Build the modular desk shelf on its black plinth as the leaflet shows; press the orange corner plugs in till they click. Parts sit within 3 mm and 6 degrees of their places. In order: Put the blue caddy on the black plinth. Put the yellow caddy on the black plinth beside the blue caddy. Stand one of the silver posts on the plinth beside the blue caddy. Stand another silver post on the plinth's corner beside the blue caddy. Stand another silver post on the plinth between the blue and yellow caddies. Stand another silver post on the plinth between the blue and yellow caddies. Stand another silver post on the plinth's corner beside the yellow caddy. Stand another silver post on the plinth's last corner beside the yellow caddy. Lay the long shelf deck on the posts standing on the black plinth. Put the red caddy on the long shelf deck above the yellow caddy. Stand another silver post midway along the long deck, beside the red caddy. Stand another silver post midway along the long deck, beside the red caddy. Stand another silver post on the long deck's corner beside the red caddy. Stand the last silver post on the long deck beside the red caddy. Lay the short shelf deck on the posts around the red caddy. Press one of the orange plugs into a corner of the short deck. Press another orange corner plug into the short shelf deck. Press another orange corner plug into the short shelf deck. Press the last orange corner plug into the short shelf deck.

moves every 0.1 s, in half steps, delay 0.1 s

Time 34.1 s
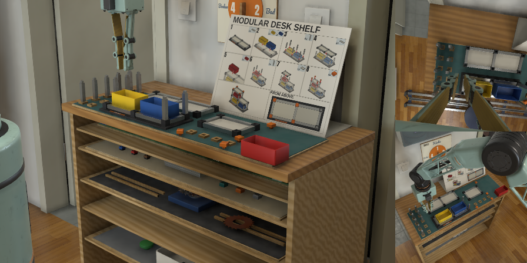C519 R440606735500600498573498431019e417448647

R470524533
R487520516
hold
R500502500
hold
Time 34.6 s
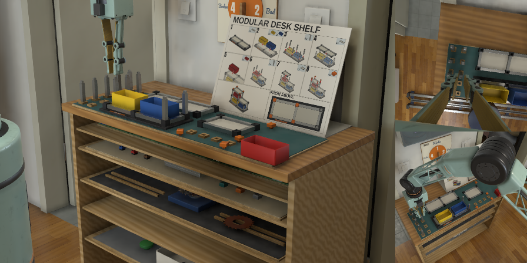C519 R432611744500600499573499431019e413454653

hold
R502516500
R502530500
R500540500
R500536500
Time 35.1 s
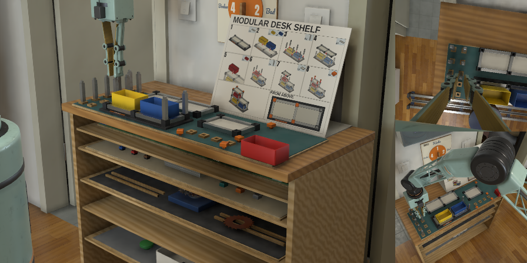C519 R432614744500600500573500431019e414455654

R500528500
R500518500502498500481
R500508498
R500504500
hold
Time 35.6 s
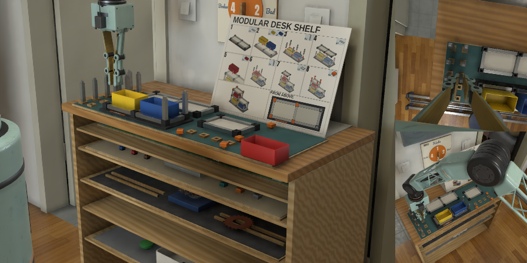C519 R432620744499600500573501432011e414458656

hold
hold
hold
R500484500
R503462494
R512444470
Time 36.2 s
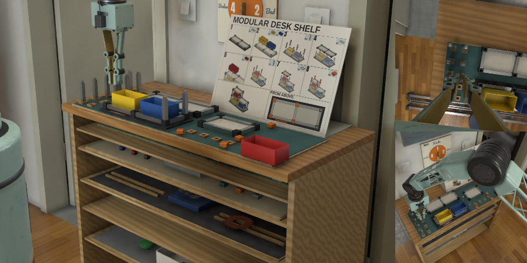C519 R432618743499600500573501432011e414458655

R522440443
R530442422
R532444414
R532450412
R532454410
